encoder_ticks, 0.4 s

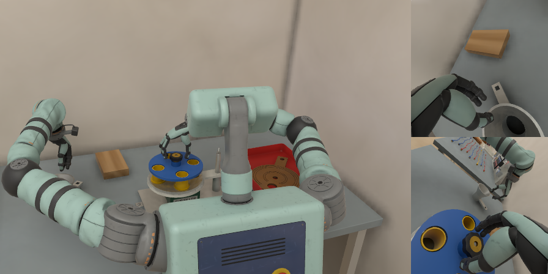R joints 103 46 -60 95 118 -78 23, 528 25 166, 0 -1 -100, 31 95 -1, 52, tips 13 8 105, 20 72 105, 5 72 105. L joints 91 69 -60 66 122 -101 31, 633 366 106, -36 11 -93, -89 27 37, 22, tips 13 -23 104, 20 -57 105, 5 -56 105. Torso joints 143. Base. Camera -572 301 812, 84 -28 -45, -29 -95 5
3221,2571,1361,3134,3393,1155,2314,52,13,8,105,20,72,105,5,72,105,3083,2837,1363,2798,3432,902,2405,22,13,-23,104,20,-57,105,5,-56,105,143,0,0,2048

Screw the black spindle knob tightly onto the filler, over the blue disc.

3194,2485,1427,2959,3643,967,1931,51,13,7,105,20,71,105,6,71,105,3082,2839,1363,2800,3433,902,2406,21,13,-22,104,20,-57,105,5,-57,105,143,0,0,2048
